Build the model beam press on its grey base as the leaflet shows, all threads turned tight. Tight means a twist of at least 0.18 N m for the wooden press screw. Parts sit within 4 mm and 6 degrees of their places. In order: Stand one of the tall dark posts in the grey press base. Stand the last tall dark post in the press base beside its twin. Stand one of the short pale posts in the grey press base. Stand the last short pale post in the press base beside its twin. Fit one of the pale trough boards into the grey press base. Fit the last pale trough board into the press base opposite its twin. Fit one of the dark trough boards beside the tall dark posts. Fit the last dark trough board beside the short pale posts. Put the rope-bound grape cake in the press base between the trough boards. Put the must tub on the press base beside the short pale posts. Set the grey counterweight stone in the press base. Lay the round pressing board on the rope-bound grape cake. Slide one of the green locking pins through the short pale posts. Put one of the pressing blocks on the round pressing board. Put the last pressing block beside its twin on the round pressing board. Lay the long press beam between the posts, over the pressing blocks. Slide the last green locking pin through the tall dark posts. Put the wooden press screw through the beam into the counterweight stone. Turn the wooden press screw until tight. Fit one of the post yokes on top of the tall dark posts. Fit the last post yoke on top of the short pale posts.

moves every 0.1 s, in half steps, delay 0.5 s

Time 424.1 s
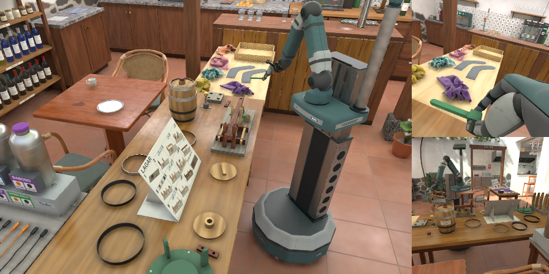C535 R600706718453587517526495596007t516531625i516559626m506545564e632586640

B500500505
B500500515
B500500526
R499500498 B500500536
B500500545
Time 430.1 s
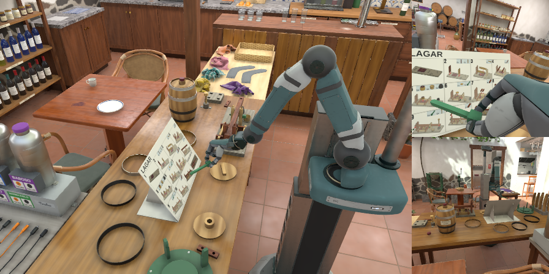C535 R507705494457587476444495583006t516530625i516559626m507544566e587585468

B500500428
B500500425
B500500422
B500500421
B500500421
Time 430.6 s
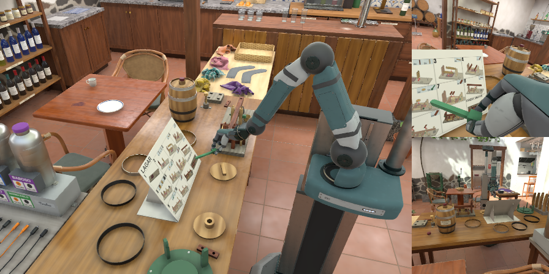C535 R516705520453587485462495593006t516530625i516559626m507544566e589585477

B500500423
B500500426
B500500431
B500500436
B500500443
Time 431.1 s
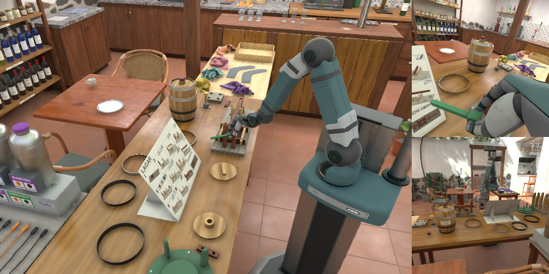C535 R536705551450587500491495599006t516530625i516559626m507544566e594585488

B500499450
B500499459
B500499469
B499499479
R499500498 B499499490
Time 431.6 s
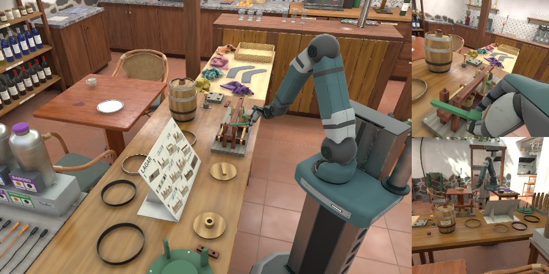C535 R561705572452587512517495598006t516530625i516559626m507544566e601585497

hold
hold
R500506500 B500500500
R500532500
R500562503501500502500
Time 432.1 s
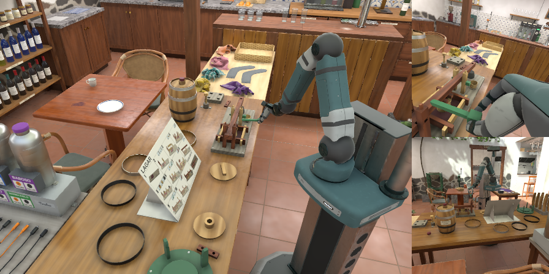C535 R573705578453587517527495596006t516530625i516559626m507544566e605585499

R500576503504502502500
R500578503
R500566500
R500552500501500502500
R500528500
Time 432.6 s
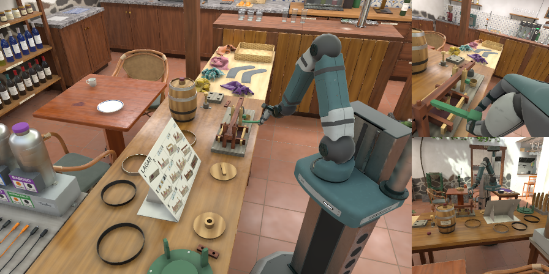C535 R573712578453587518527495596006t516530625i516559626m507544566e603589505

hold
R502500499
hold
R498502501501500502500
R488506502502502506500
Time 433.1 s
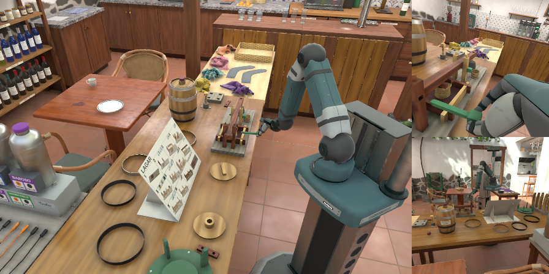C535 R573727579452586519528494596006t516530625i516559626m507544566e599600518

R477508504503502510500
R477508504505502512500
R481508503505502509500
hold
R497500500
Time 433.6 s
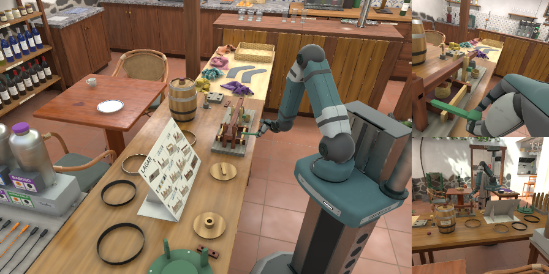C535 R572728579451585520528493596006t516530625i516559626m507544566e598602519

hold
Rt501506498
hold
R496500501498500501500
R494500502
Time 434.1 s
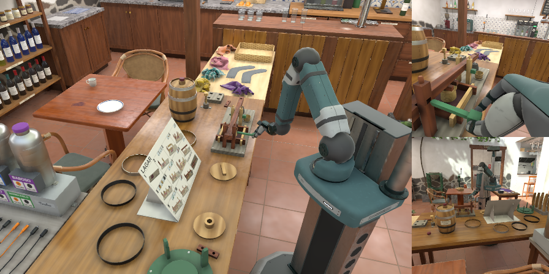C535 R568729580446581523530493595006t516530625i516559626m507544566e596605521

R493500504
R493500504
R491500502
R491500502497498500500
hold
R498500501500500500500
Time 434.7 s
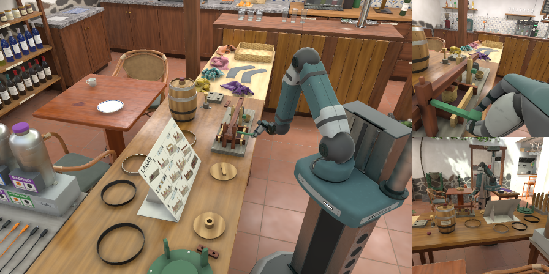C535 R567729580446581523530493595006t516531624i516559626m507544566e596605521

hold
hold
hold
R496500501
R493500504
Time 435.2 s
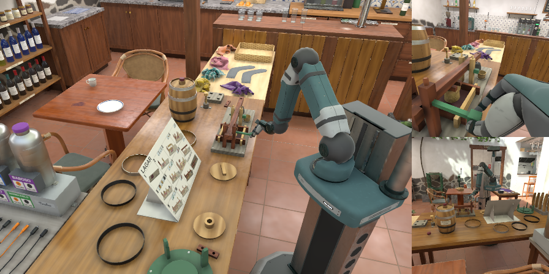C535 R565729581446581521529494595006t516531624i516559626m507544566e595605521

R490500503500500500500
R490498503498498501500
R490498503
R490500503
R490500503
R490500503498498501500
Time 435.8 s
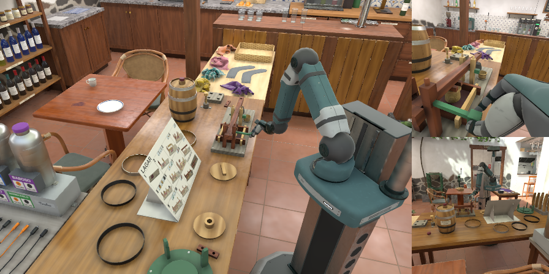C535 R564729581445581521529494596006t516531624i516559626m507544566e594605521

R490500503
R490500503
R491500505
R491500505497498500500
R490498503
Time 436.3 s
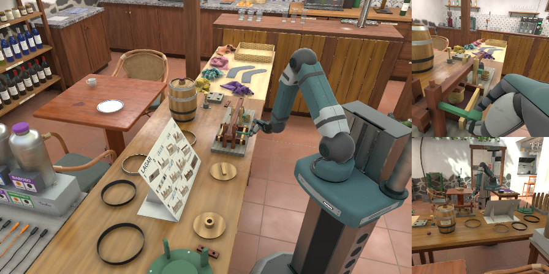C535 R561729582444581520528495596006t516531624i516559626m507544566e593605521

R490498503
R490500503
R490500503
R490500503498498501500
R488500502
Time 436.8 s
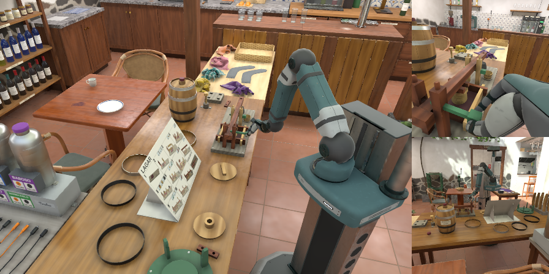C535 R558729583444581518527497596006t516531624i516559626m507544566e592605520

R488500505
R488500505
R490500503497498500500
R491500502
R490500503
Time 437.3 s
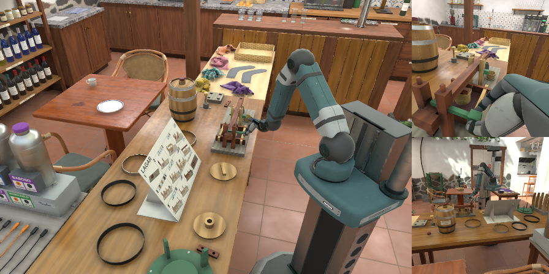C535 R556729584444581517526498597006t516531624i516559626m507544566e591606520

R490500503
R490500503498500501500
R490500503
R490500503
R488500502500498500500
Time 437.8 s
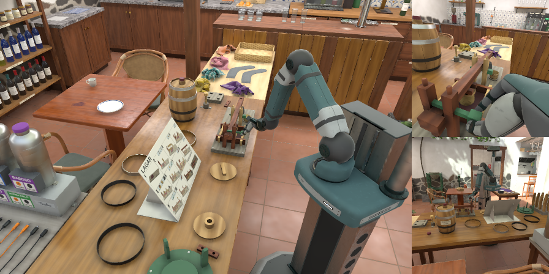C535 R553729585443581515525499597006t516531624i516559626m507544566e590606520

R488500502
R490498503
R490498503498500501500
R491500502497500500500
R494500502
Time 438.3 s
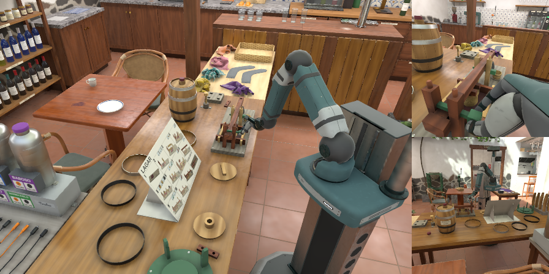C535 R550729586443581514524500597006t516531624i516559626m507544566e589607520

R498500501500500500500
hold
hold
Rt500504499i500496499
Rt500501500i500499500
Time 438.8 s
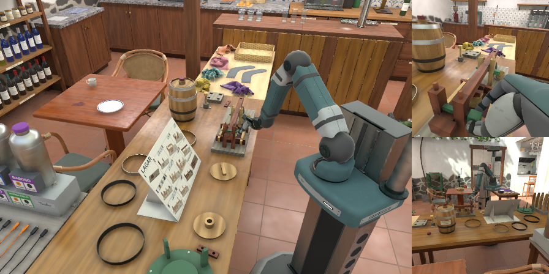C535 R547729587442581513523502597006t516531624i516559626m507544566e588607520

Rt500499500i500501500
Rt500497500i500503500
Rt500495500i499505500
Rt500492500i500510499m500499503
Rt500497500i500507499m500498504
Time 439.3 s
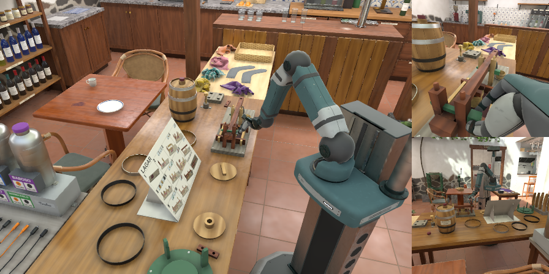C535 R547729587442581513523501597007t516530624i515560626m507544566e588607520

Rm500499504
R500498500m500499503
R507488496m500500502
R516478494502500499500m500500502
R522468495500502497500
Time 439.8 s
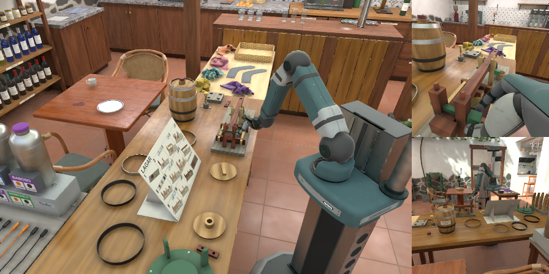C535 R547729587442581513523501597018t516523624i515569625m507543569e588607520

R523466496500502497500m500501502
R515478496
hold
R500500500
hold
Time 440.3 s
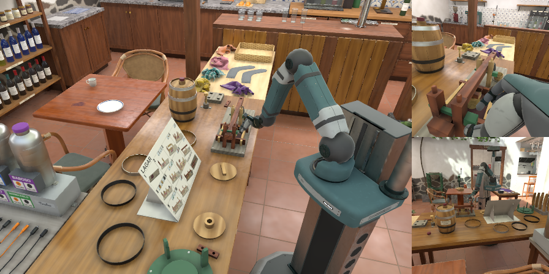C535 R550725586443581514524501597017t516524624i515570625m507542573e590603518

R500498503502498499500t500493500i500506500
R500484516501494492500t500490500i500510500
R498468533500490484500
R497456547501484479500
R499448555502480475500
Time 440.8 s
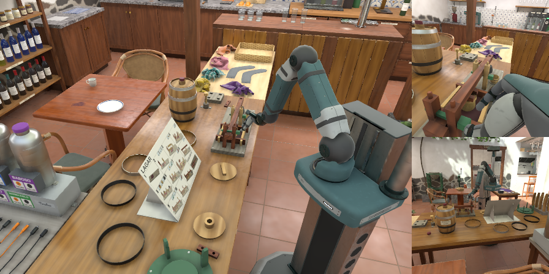C535 R552722586444582514525500597017t516524624i515570625m507543574e592601516

R500444557501480473500
R500446557502480475500
R501454548502482480500
R502464537500486484500
R504480520501492492500
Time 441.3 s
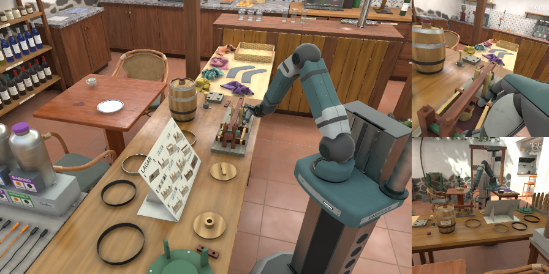C535 R552714595456589509513496599032t516515624i515580625m507543574e594598514

R502494506
R500500500500500500500
hold
hold
hold
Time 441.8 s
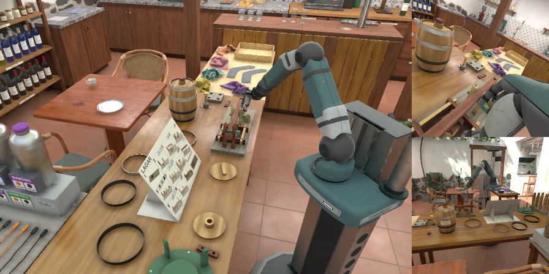C535 R553703606471596505498495600032t516514624i515580625m507543574e596597513

B498500504
B494500510
B490500518
B486500525
B482499532
R499500498 B478499539
B475499544
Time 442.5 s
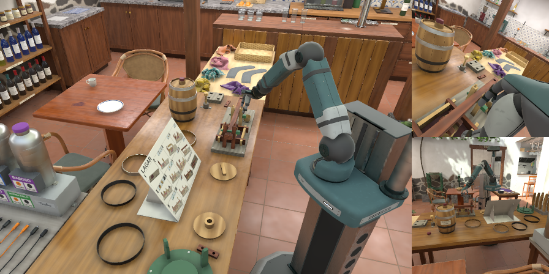C535 R552703606471596504497495600032t516514624i515580625m507543574e596597513

B471499549
B468498556
R500500500 B465498562
B462498566
B460497570
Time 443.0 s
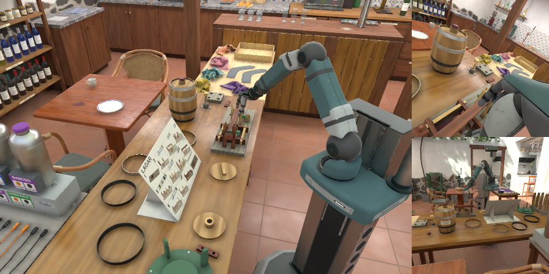C535 R544703600471596501485495599032t516514624i515580625m507543574e599597514

R500500500 B458497575
B456497575
B455497578
B454496581
B453496583
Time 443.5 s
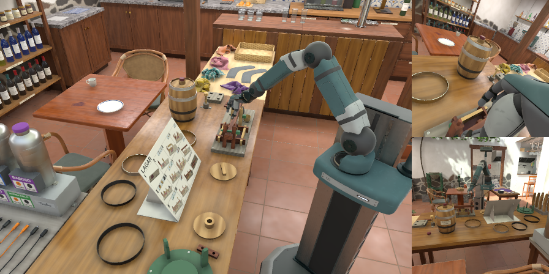C535 R532703587471596494463495593032t516514624i515580625m507543574e605597515

B453496581
R498500500 B453496581
B454496581
B455496579
B455496578
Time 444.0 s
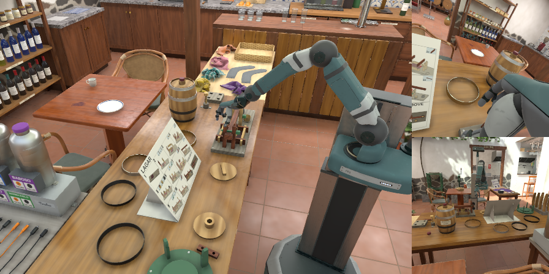C535 R520703565474596486437495577032t516514624i515580625m507543574e611597519

R500500500 B457496575
B459496571
B461497567
B463497562
B466497559
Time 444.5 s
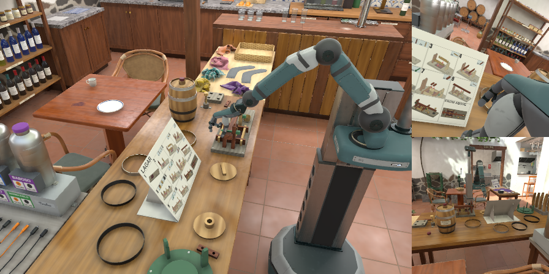C535 R515703541480596478416495554032t516514624i515580625m507543574e616597526

B469498553
R500500500 B473498545
B476498540
B480498534
B484499526
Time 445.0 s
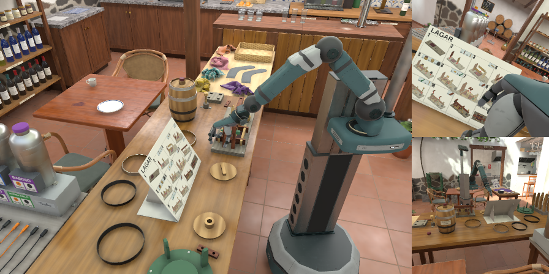C535 R517703520487596474405495530032t516514624i515580625m507543574e619597532

B488499519
B492499514
R499500501 B496499509
B497499503
B492499497
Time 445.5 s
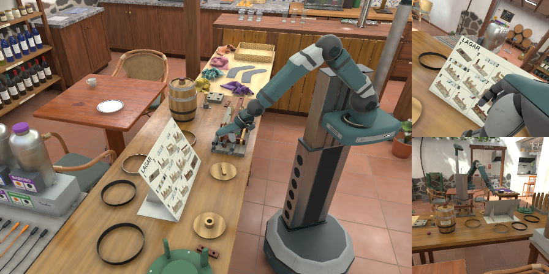C535 R521703508491596472401495514032t516514624i515580625m507543574e620597536

B483499490
B473499480
B464500469
B456501461
R500500503 B449502457
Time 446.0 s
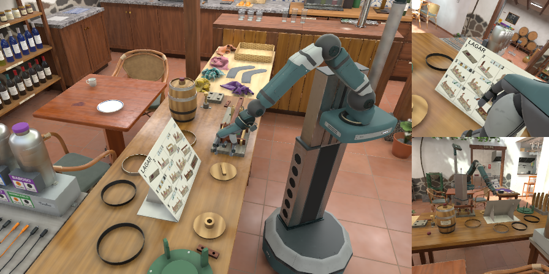C535 R522703506492596472401495510032t516514624i515580625m507543574e619597538

B443503454
B439503451
B435504450
B432505449
B431505450
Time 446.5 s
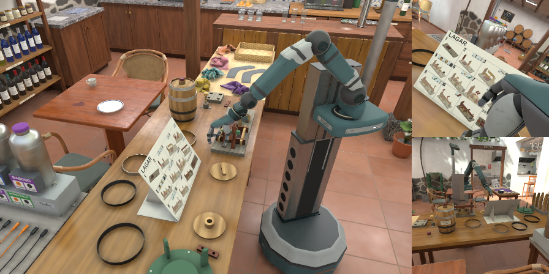C535 R513703534490596473402495517032t516514624i515580625m507543574e611597562

B431505454
B432505456
B435504458
B439504462
B444504466
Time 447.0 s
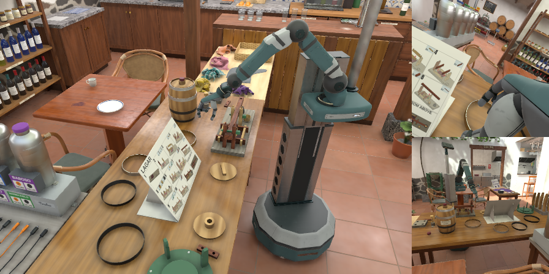C535 R500703596486596475406495534032t516514624i515580625m507543574e602597607

R501498498 B450503471
B457503477
B465502481
R501500498 B474502487
R499500496 B483502493
